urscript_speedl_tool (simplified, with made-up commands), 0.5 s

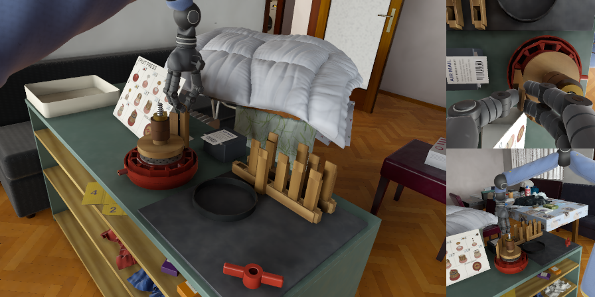R -103 377 994, -3 100 -2, -80 -4 -60, 2, tips 0 -12 176, 15 13 177, -15 12 178. Base. Camera 600, 3 47 88, 100 -6 0

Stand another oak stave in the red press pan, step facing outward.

speedl(in_tool([0.000, 0.000, 0.026, 0.00, 0.00, 0.00]), a=5)
rq_move(255)
set_thumb([0.000, 0.000, 0.000])
set_index([0.000, 0.000, 0.000])
set_middle([0.000, 0.000, 0.000])
set_base([0.000, 0.000, 0.000])
